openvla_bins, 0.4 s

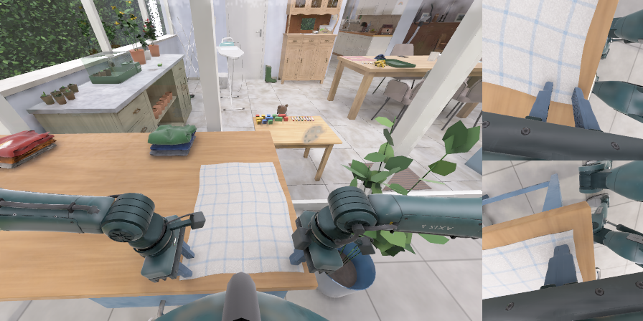R 132 239 430, -26 75 61, 1 63 -77, 0. L -127 245 421, 26 73 63, 8 63 -77, 30. Base. Head 0 39. Camera 1303, 0 -78 -63

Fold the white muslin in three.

127 127 130 128 136 118 45 128 128 129 127 120 138 81 128 128 128 128 128
